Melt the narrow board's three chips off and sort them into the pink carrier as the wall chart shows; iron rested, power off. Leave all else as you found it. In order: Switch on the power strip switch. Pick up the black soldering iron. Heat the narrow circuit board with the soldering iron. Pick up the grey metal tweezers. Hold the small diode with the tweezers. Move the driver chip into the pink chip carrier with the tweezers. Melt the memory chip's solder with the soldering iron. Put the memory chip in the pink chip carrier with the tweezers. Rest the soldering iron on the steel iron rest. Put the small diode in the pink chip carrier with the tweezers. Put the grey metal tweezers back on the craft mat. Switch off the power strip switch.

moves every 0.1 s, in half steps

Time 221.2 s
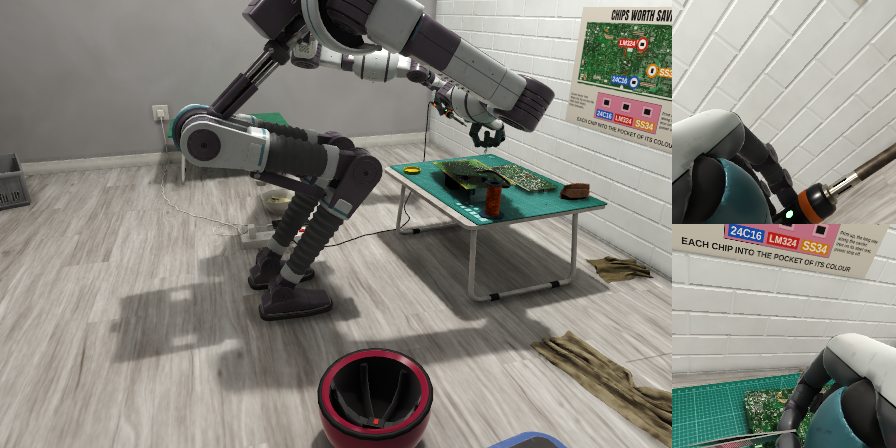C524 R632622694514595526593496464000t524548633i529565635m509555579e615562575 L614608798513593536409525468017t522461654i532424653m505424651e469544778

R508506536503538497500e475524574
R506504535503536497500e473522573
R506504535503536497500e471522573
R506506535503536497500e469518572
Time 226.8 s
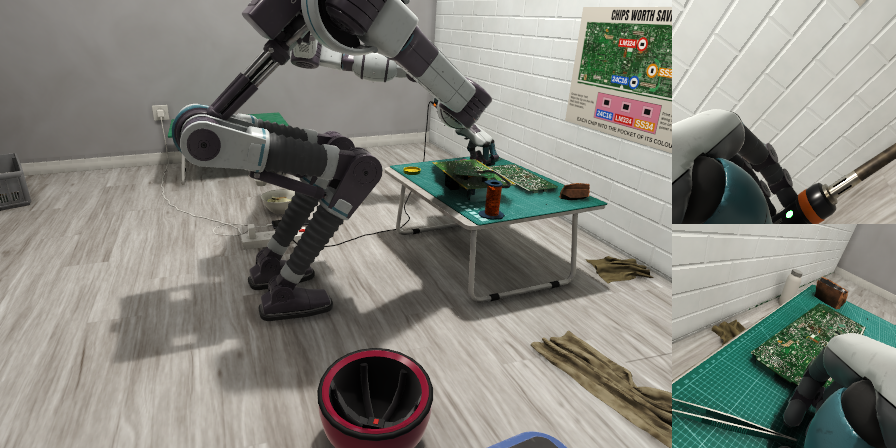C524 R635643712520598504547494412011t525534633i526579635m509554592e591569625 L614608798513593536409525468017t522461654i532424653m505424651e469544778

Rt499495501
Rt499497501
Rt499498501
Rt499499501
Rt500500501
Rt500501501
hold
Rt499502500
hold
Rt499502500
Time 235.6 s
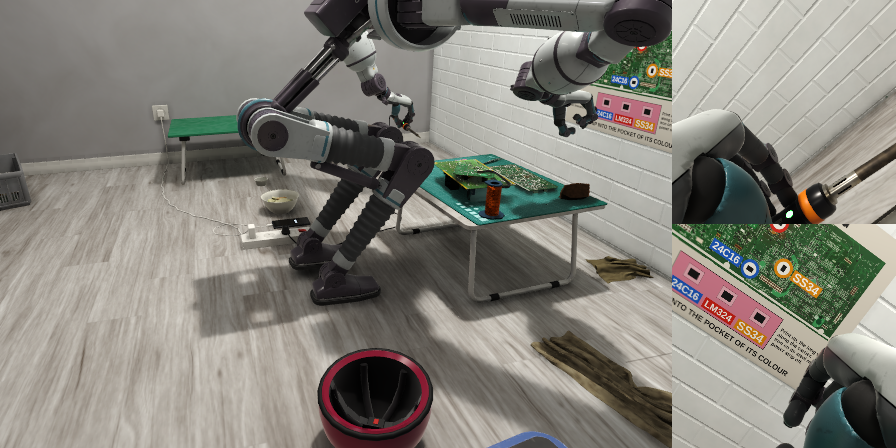C524 R678592626540591509589459522007t524538633i526578635m509554593e642506509 L573628831514594533409525466017t522461654i532424653m505424651e490481803

hold
R503498503e492518491 L500502500
R535456509502498488500e465564466 L498510499e486518498
R565418514501496475500e452600453 L498526499e480536498
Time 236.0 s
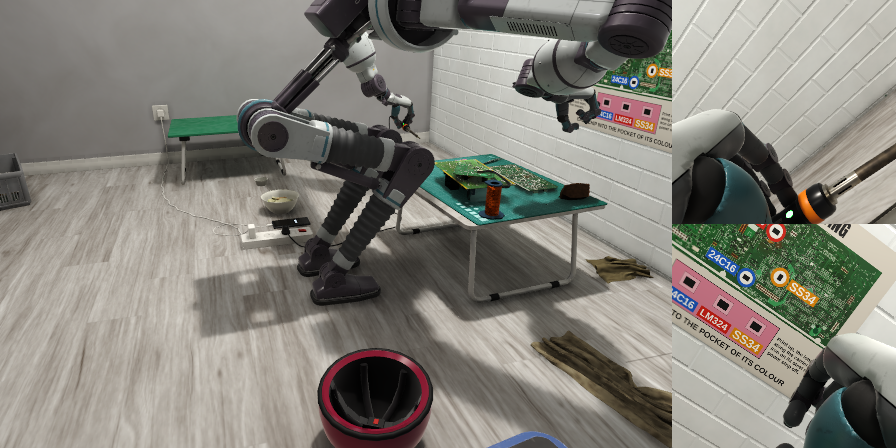C524 R683586627544589510586455523007t524538633i526578635m509554593e640511507 L573630831513594533409525466017t522461654i532424653m505424651e489483803

R574396523503496470500e460614467 L500538500e484548499
R568386538506494466500e478616491 L500542500e492546500
R562370544511494464500e487616508 L500536500e494540500
R553356540515496465500e488618519 L500522500e493528502
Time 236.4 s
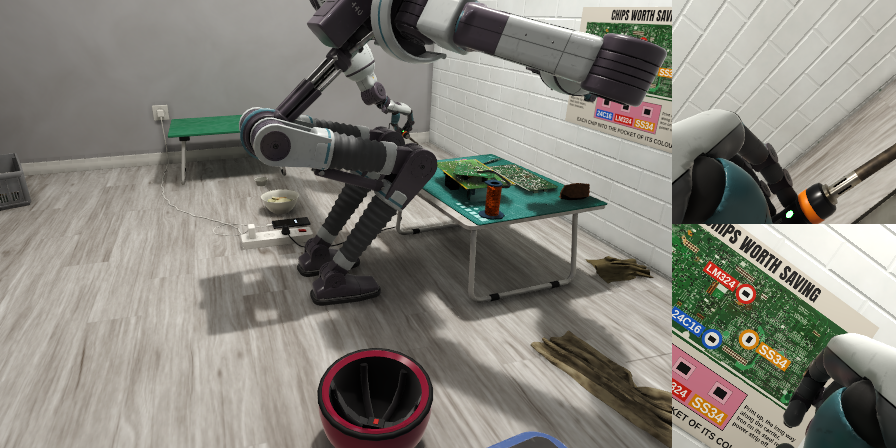C524 R697561635562577515574437523007t524538633i526578635m509554593e635534504 L573638831513594533409525466017t522461654i532424653m505424651e487492803

R541388502518504476500e469610511 L499508502
R496542472508508507500e442602492
R438700456494506534500e417596476 L498500499
R386786456484502550500e405590470
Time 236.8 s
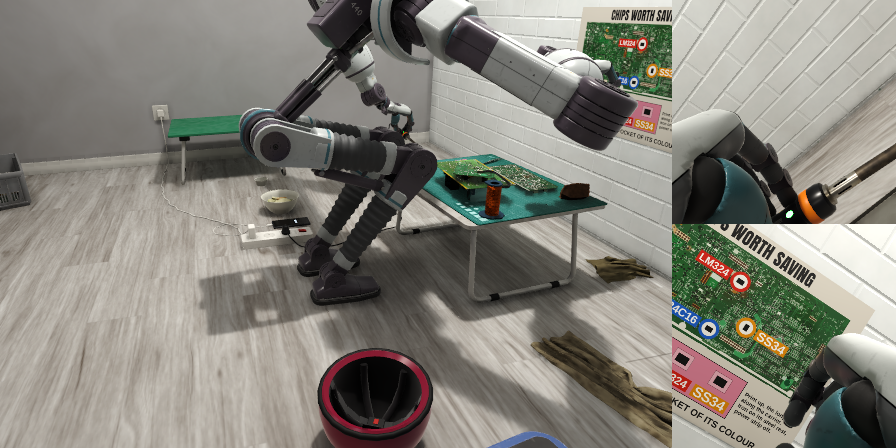C524 R692578630554583515581444520007t524539633i526578635m509554593e625554503 L573639831514594533409525466017t522461654i532424653m505424651e486494803

R380740460484502545500e420566475
hold
R483524495
R504492501500500500500
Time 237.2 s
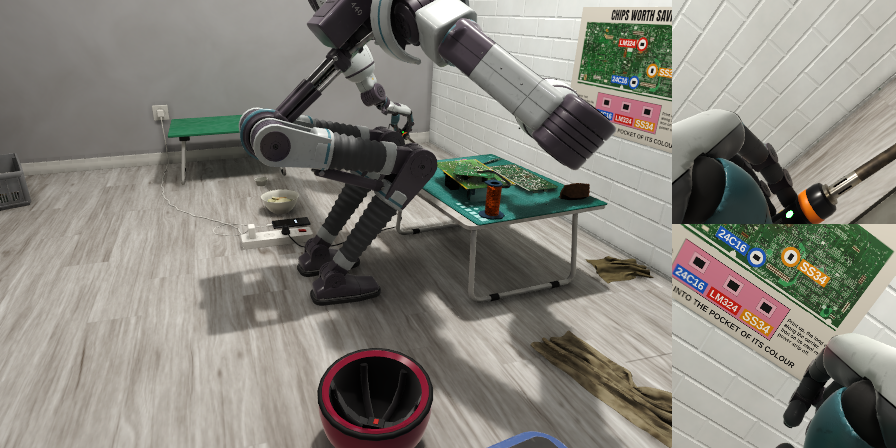C524 R679601626541591510588458522007t524539633i526578635m509554593e615562500 L573639831514594533409525466017t522461654i532424653m505424651e486494803

L501508504499500502500
R502498501 L498518512499498504500
L497536524496498507500
L496552539493498510500
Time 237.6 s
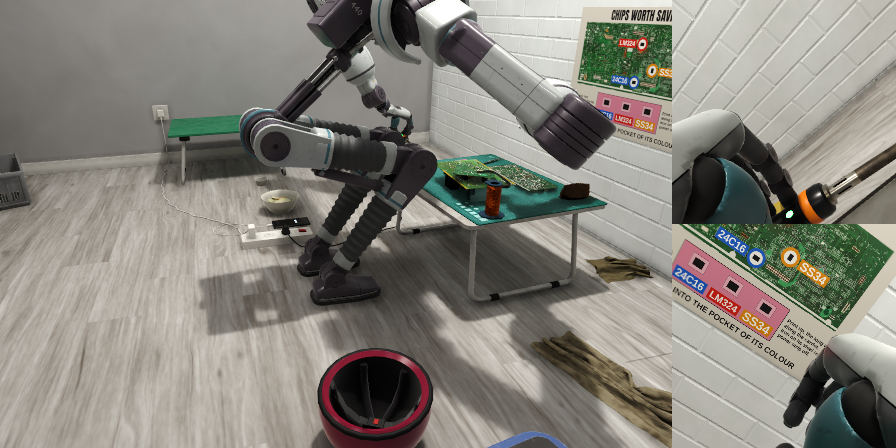C524 R679601626541591510588458522007t524539633i526578635m509554593e615562500 L572644834510595531409521465017t522461654i532424653m505424651e486497803

L497564549492496512500
L496570551492496512500
L496572551492496512500
L494572553491496514500
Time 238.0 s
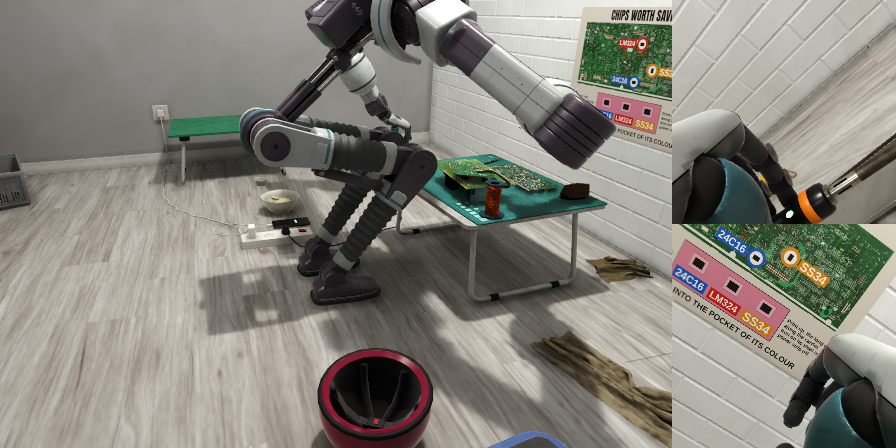C524 R679600626541591510588458522007t524539633i526578635m509554593e615562500 L571660845500597525408510462017t522461654i532424653m505424651e486512803

L496572551491496514500
L501572549493498510500
L509574545492498506500
L515576540489498503500
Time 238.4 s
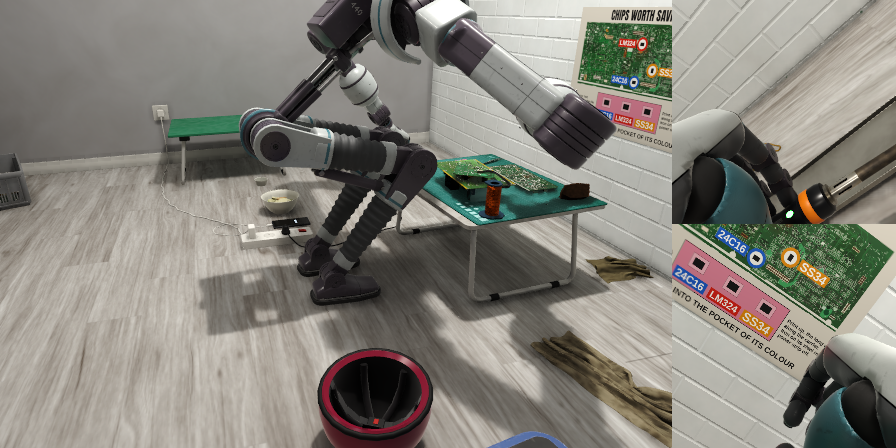C524 R679600626541591510588458522007t524539633i526578635m509554593e615562500 L571676854493598518408501460017t522461654i532424653m505424651e487530802

L528574536490498499500
L538570533491500495500
L549560530492500493500
L557542531494500492500
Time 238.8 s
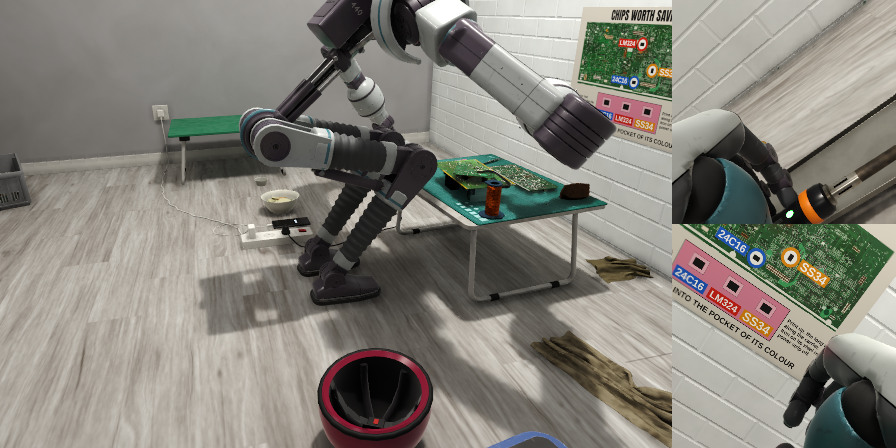C524 R679600626541591510588458522007t524539633i526578635m509554593e615562500 L581690861496599510408501460017t522461654i532424653m505424651e501546801

L564526529499500491500
L560516523500500492500
L550508520500498492500
L541504517
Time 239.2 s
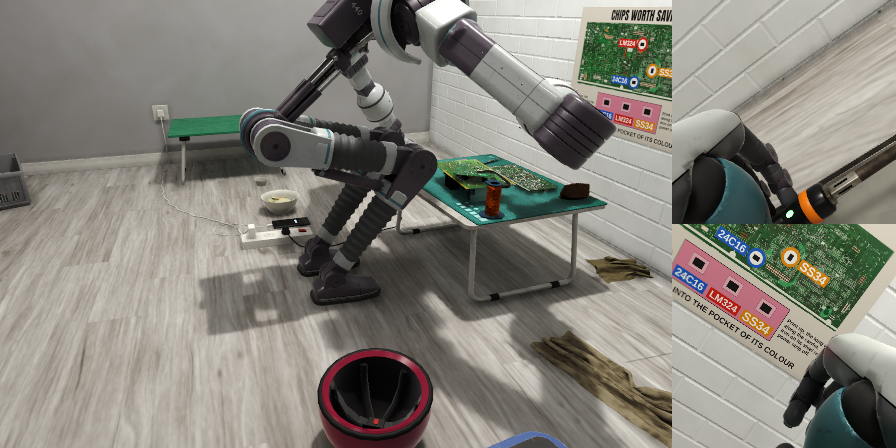C524 R679600626541591510588458522007t524539633i526578635m509554593e615562500 L593693865502600509409506460017t522461654i532424653m505424651e512555799

L524504510501500496500
hold
L500500500
L500498500
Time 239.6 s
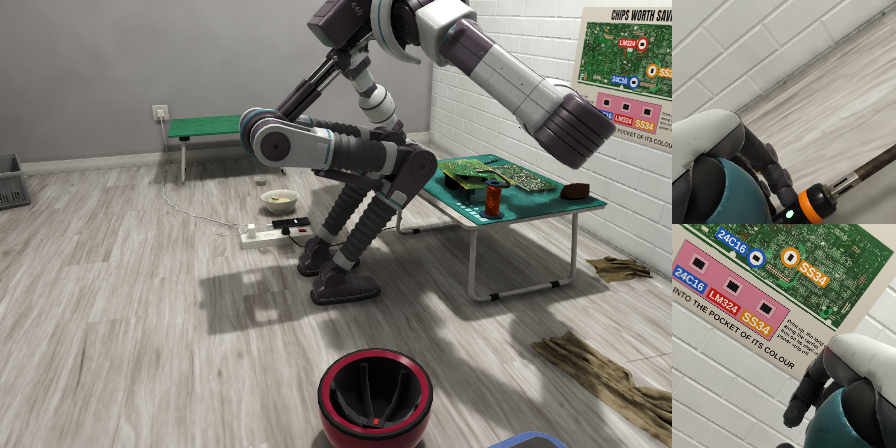C524 R679600626541591510588458522007t524539633i526578635m509554593e615562500 L595693866503599510409507460017t522461654i532424653m505424651e515557798

hold
hold
L498504499
L495512496
L493522496500502500500
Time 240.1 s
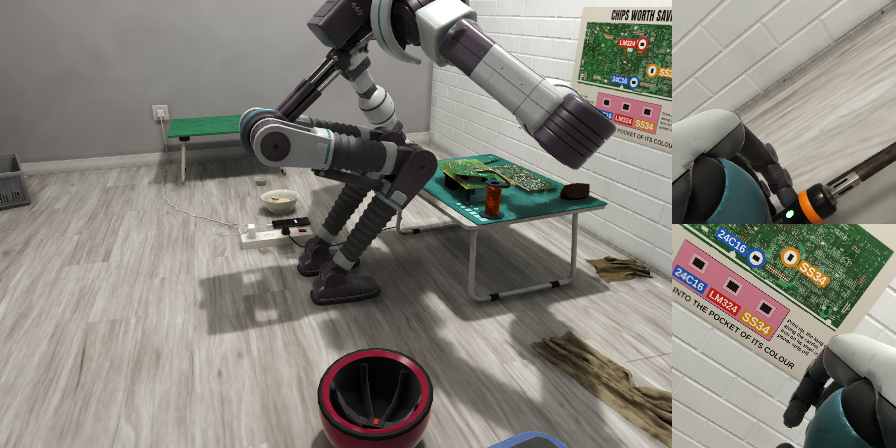C524 R679600626541591510588458522007t524539633i526578635m509554593e615562500 L594695866503599510409507460017t522461654i532424653m505424651e515558798

L493528496
L495528496
L498520499
L500512500
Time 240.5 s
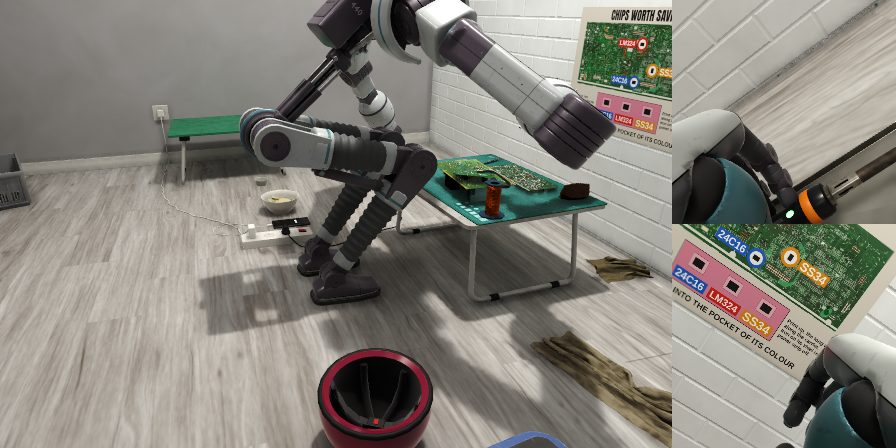C524 R679600626541591510588458522007t524539633i526578635m509554593e615562500 L594700865503599510408507461017t522461654i532424653m505424651e517564795

hold
hold
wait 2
L500502500
L500506500
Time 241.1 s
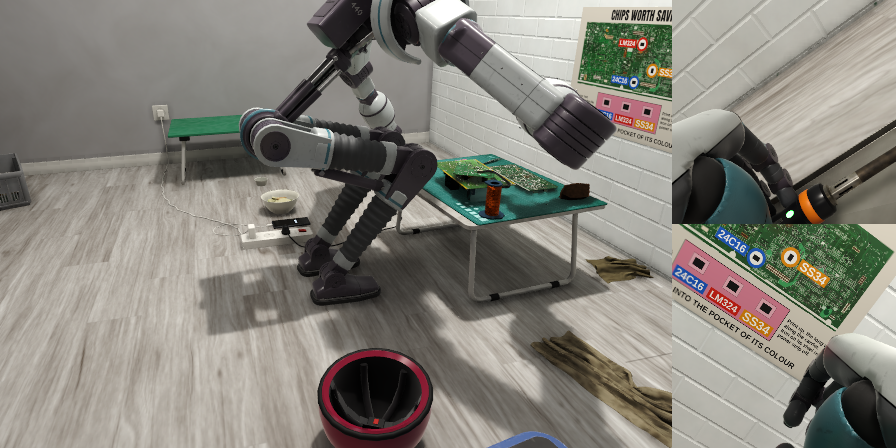C524 R679600626541591510588458522007t524539633i526578635m509554593e615562500 L594701865503599510408507461017t522461654i532424653m505424651e517564795

L501508498
L501510498
L500510500
L500508500
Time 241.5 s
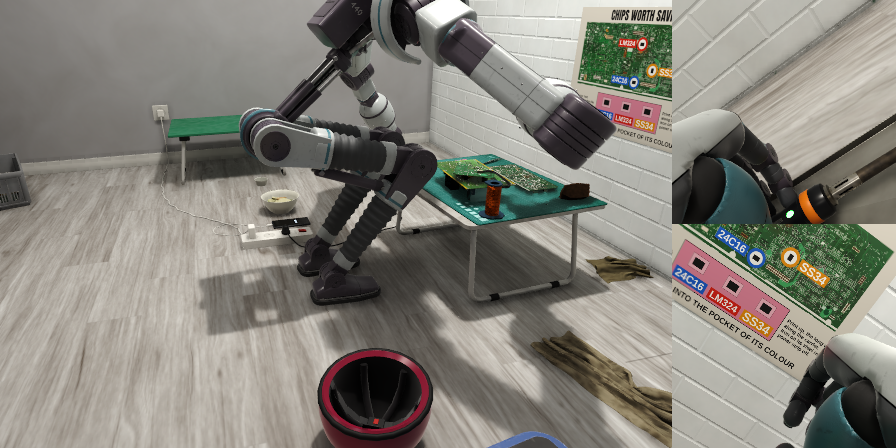C524 R679600626541591510588458522007t524539633i526578635m509554593e615562500 L594703865503599510408507461017t522461654i532424653m505424651e519567793

L500506500
L500508500
L500510500
L500510500
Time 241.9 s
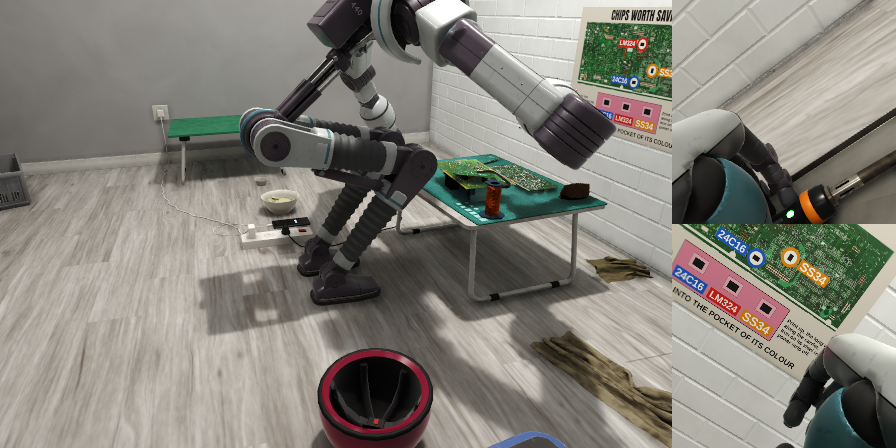C524 R679600626541591510588458522007t524539633i526578635m509554593e615562500 L594705865503599510408507461017t522461654i532424653m505424651e520569792

L500498500
hold
hold
hold
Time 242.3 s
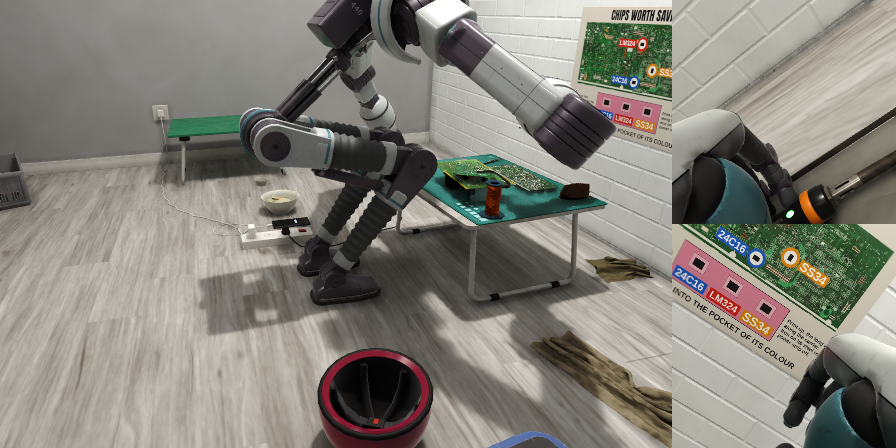C524 R679600626541591510588458522007t524539633i526578635m509554593e615562500 L593705865503599510408507461017t522461654i532424653m505424651e520568793

L500500500
hold
Lt499493498i500500499m500498500
Lt498511500i500494500m500494499
Lt498511499i499494499m501493499
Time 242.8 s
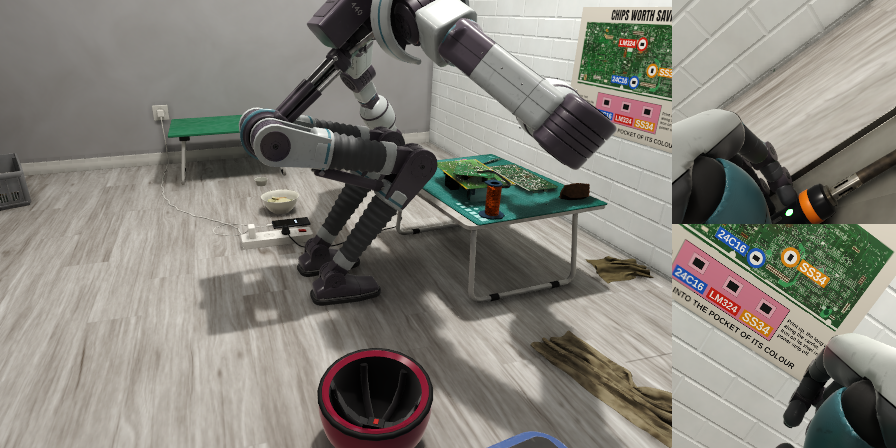C524 R679600626541591510588458522007t524539633i526578635m509554593e615562500 L593705865503599510408507461024t521464654i532420653m505420651e520568792

Lt500511499i499494499m501493498
Lt498513499i500494499m500493499
Lt498505499i500492501m500492502
Lt498501500i499496502m500497503
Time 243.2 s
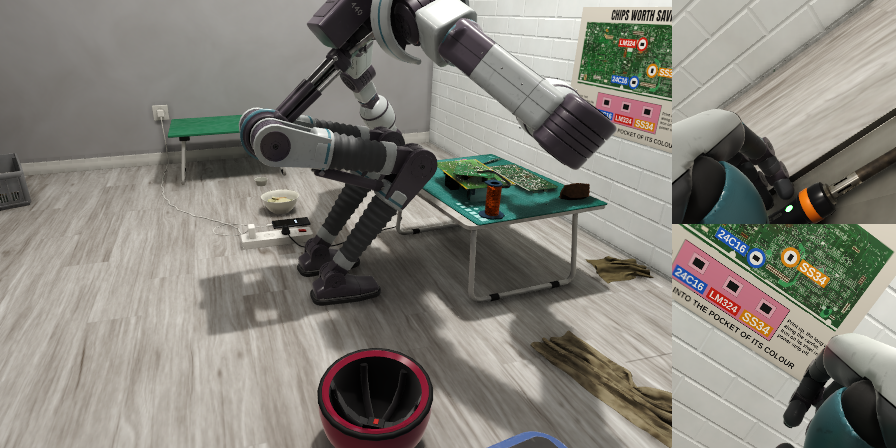C524 R679600626541591510588458522007t524539633i526578635m509554593e615562500 L593704865503599510408507461045t519477653i531412653m506411651e520568792

Lt499496500i499500502m500500503
Lt500496500i499501501m500501502
Lm500500502
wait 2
L500486500
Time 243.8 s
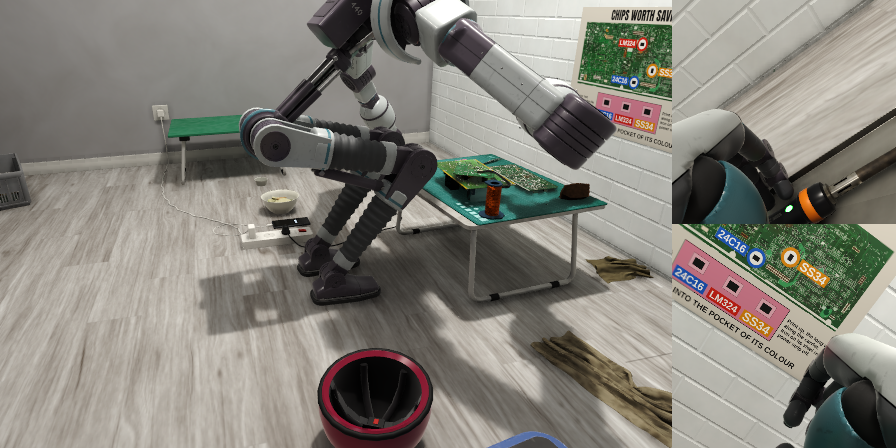C524 R679600626541591510588458522007t524539633i526578635m509554593e615562500 L593705865503599510408507461041t518473653i530412654m506411655e520568792

L500468500
L500438500
L497418497
L490404493
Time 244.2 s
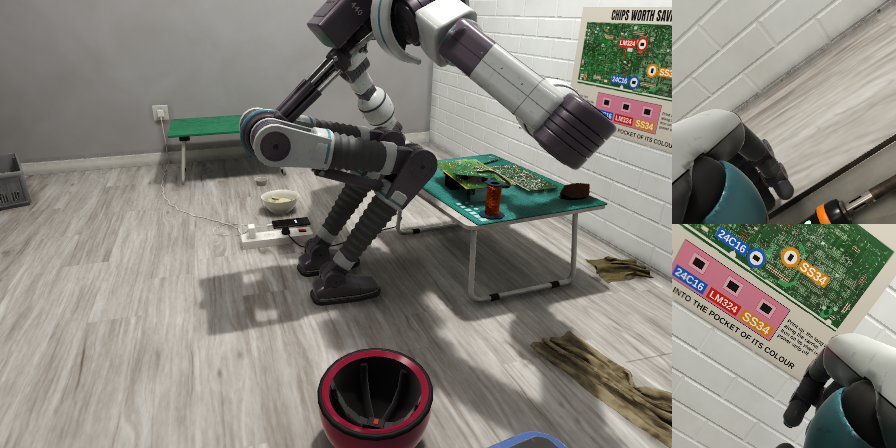C524 R679601626541591510588458522007t524539633i526578635m509554593e615562500 L594693865503599511408507461041t518473653i530412654m506411655e513557798

L484402484
L476402476
L470408470
L470430470
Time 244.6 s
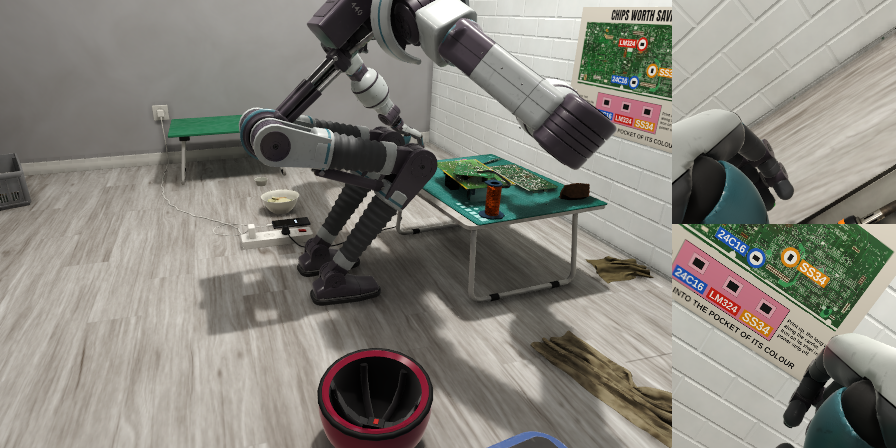C524 R679600626541591510588458522007t524539633i526578635m509554593e615562500 L589673861503599511408507461041t518473653i530412654m506411655e499537803

L475456471
L477472472
L479474474
L479478479
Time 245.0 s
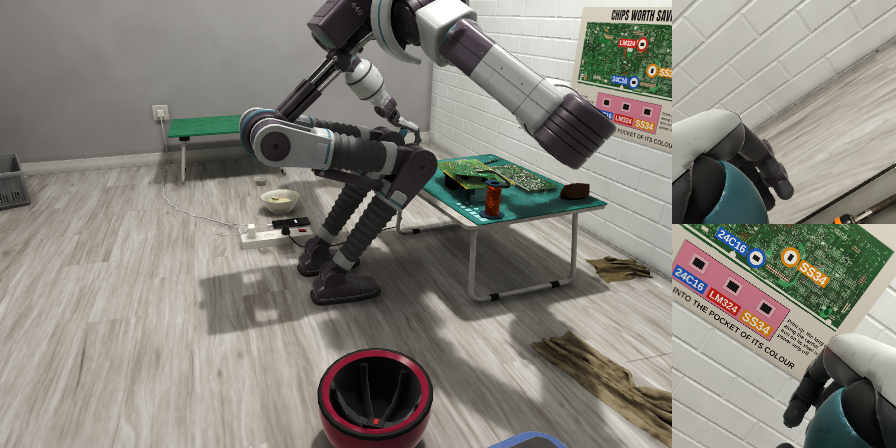C524 R679600626541591510588458522007t524539633i526578635m509554593e615562500 L584665855503599511408507460041t518473653i530412654m506411655e491528803

L483490480
L485496481
L485496481499500497500
L485494481e482490497
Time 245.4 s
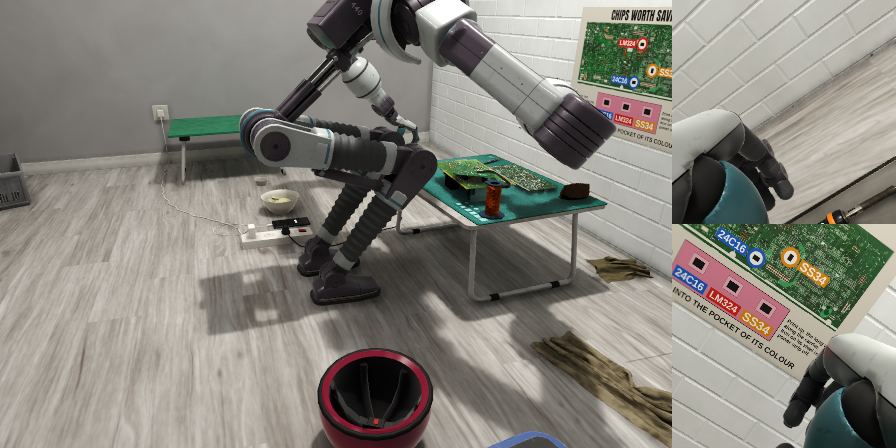C524 R679600626541591510588458522007t524539633i526578635m509554593e615562500 L581663851504599510408507460041t518473653i530412654m506411655e487526802

L483496480e484488497
L485494481e488482498
L485496483e490482499
L485496481e492480500
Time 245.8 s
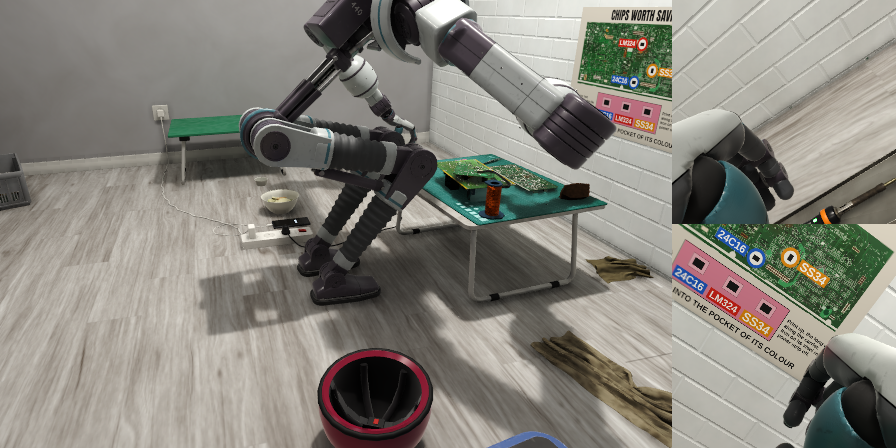C524 R679600626541591510588458522007t524539633i526578635m509554593e615562500 L577662848505599510409508460041t518473653i530412654m506411655e484523802

L484500478501500498500e497480501
L484500478
L482500478
L482500478
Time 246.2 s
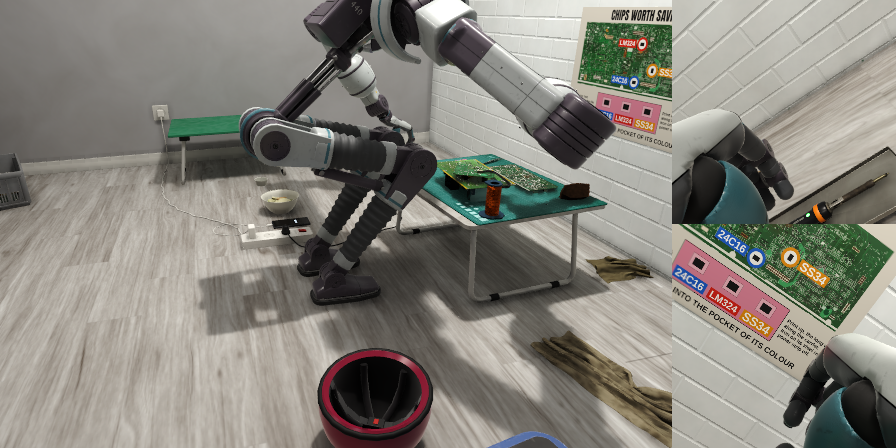C524 R679600626541591510588458522007t524539633i526578635m509554593e615562500 L574662843505599511409509460041t518473653i530412654m506411655e484518803

L482500476e525464508
L482500478e531464510
L473500466501502498500e538456512
L452500445e550444509
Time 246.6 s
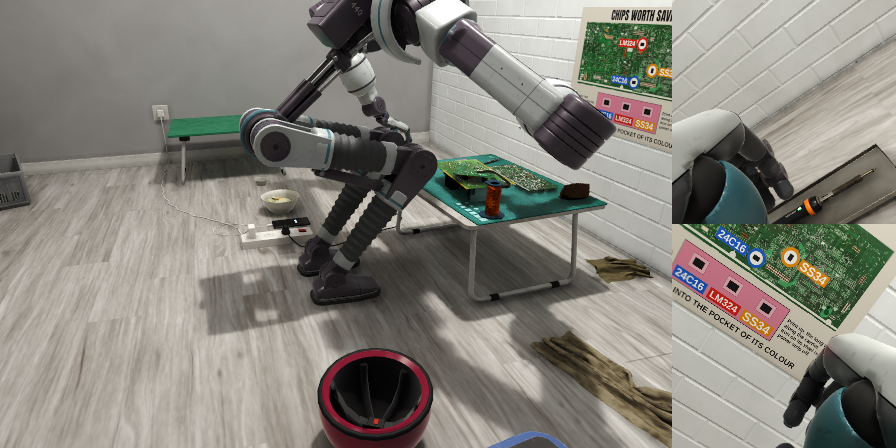C524 R679601626541591510588458522007t524539633i526578635m509554593e615562500 L569661838506599511409510460041t518472653i530412654m506411655e491510805

L435498425499500496500i500500501
L427498418
L427500418499498497500
L427500418501500498500
